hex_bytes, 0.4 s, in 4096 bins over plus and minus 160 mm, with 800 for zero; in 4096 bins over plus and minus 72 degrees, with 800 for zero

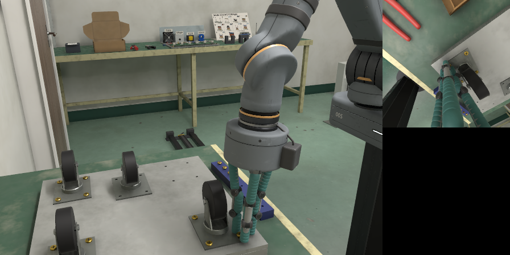R 87 389 498, -8 100 -4, -89 -9 -44, 15. Base. Camera 1215, -1 36 93, 100 2 0

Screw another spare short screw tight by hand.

8398128028037AFB5CFFF800800800
